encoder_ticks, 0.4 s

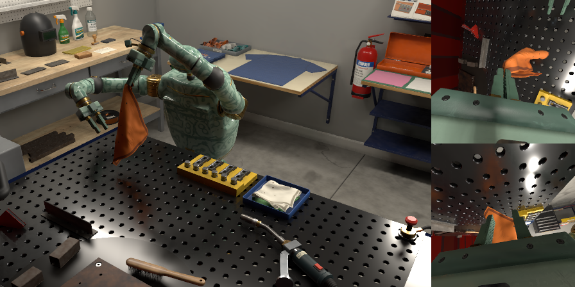R joints 107 57 -75 94 -81 92 -79, 557 -195 138, 0 70 -71, -100 1 0, 36. L joints 149 10 -78 60 140 -122 4, 583 35 414, 52 -18 -83, -85 0 -53, 3. Torso joints 174. Base. Camera 1786 1235 1026, -74 -49 -47, -56 83 1
3268,2692,1196,3117,1123,3092,1154,36,3740,2165,1158,2731,3644,664,2095,3,174,0,0,2048

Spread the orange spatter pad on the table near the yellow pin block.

3268,2692,1196,3117,1123,3092,1154,36,3739,2166,1159,2732,3642,665,2095,0,174,0,0,2048
